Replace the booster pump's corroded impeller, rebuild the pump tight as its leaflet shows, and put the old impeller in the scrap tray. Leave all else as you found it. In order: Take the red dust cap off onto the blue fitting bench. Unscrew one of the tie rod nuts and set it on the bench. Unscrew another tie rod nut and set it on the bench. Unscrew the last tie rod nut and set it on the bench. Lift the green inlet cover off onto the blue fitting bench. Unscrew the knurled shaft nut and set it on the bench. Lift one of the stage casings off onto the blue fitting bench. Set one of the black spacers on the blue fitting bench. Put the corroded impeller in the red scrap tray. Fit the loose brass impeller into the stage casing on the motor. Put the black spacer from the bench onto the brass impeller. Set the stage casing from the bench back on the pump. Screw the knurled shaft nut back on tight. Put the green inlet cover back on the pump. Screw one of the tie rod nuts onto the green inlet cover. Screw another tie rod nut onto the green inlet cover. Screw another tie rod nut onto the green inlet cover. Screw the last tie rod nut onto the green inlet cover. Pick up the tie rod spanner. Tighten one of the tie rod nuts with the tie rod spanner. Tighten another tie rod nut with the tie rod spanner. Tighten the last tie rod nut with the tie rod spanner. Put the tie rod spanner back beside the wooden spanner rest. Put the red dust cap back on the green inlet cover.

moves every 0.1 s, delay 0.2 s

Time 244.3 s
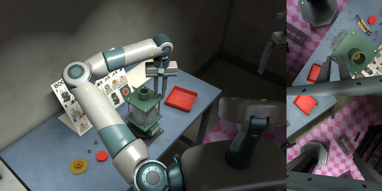C544 R635671464500600501599500515128e701630416 L517708465501600500401501516013e441654428

hold
L499500499500496500500e500493497
L499500499500472500500e501485495
L499500499500449500500
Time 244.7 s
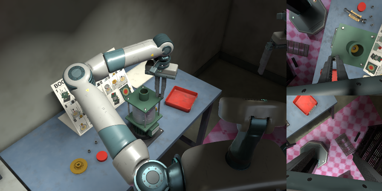C544 R635671464500600501599500515128e701630416 L517708465500600500404500526012e442654428

L499500499500431500500e501479492
L499500499500422500500
L499500499500419500500e503478492
L499500499500418500500
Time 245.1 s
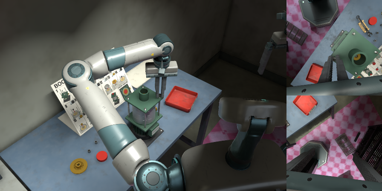C544 R635671464500600501599500515128e701630416 L517708465500600500404500471012e442649426

L499500499500417500500e504477491
L499500499500415500500
L499500499500414500500e505475490
L499500499500413500500
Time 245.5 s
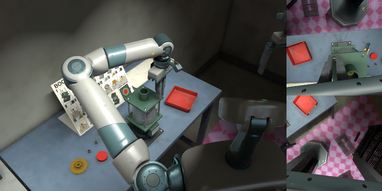C544 R635671464500600501599500515128e701630416 L517708465500600500460500408012e443642423

L499500499500413500500
L499500499501413500500e508474489
L499500499501414500500
L499500499501414500500e511471488
